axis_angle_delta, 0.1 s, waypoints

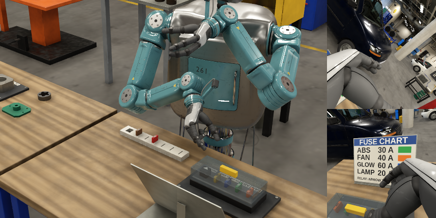R 460 89 171, 25 71 -66, 94 -34 0, 35, tips 15 12 124, 15 81 125, 6 44 74. L 481 -43 502, 51 -85 -10, -84 -52 15, 96, tips 15 12 123, 21 -106 124, 4 -106 125. Base. Camera 1811 452 1035, -82 -32 -47, -36 93 0

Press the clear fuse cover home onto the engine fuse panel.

right position: -1.3 -3.3 1.6; rotation: -0.03 0.88 -0.47 0.2; gripper: 3.5; thumb: 0.0 0.0 0.0; index: 0.0 0.0 0.0; middle: 0.0 0.0 0.1
left position: 0.0 0.0 -0.1
base: 0.0 -0.1 0.1
